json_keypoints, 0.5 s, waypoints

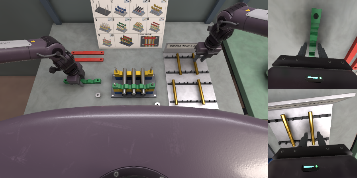R 545 -380 59, 0 0 -100, 0 -100 0, 32. L 429 304 8, 0 0 -100, 100 1 0, 38. Base. Head 0 68. Camera 114 0 671, 37 0 -93, 0 -100 0
{"right": {"points": [545.4, -380.2, 179.0, 545.4, -354.3, 59.0, 545.4, -406.5, 59.0]}, "left": {"points": [429.3, 304.6, 128.1, 458.1, 304.3, 8.1, 400.4, 303.9, 8.1]}, "base": [0.0, 0.0, 0.000], "head": [-0.001, 1.185]}

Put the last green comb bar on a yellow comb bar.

{"right": {"points": [545.3, -380.4, 179.1, 545.2, -354.4, 59.1, 545.3, -406.6, 59.1]}, "left": {"points": [429.6, 304.5, 127.8, 439.9, 304.0, 7.8, 419.9, 303.9, 7.8]}, "base": [0.2, -0.1, 0.000]}
